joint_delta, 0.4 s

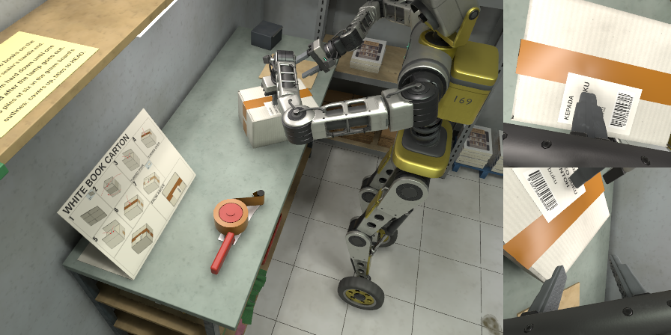R joints 68 47 -85 134 22 -77 -21, 448 -103 221, 75 18 -63, 58 29 77, 60. L joints 74 25 -81 92 71 -78 17, 488 31 161, 17 -20 -97, -76 -65 0, 0. Torso joints 477. Base. Camera 130 1109 1082, 26 -61 -75, -92 -39 0

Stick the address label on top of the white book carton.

R560583566330750616355530 L481485487524471505542500 B500500500
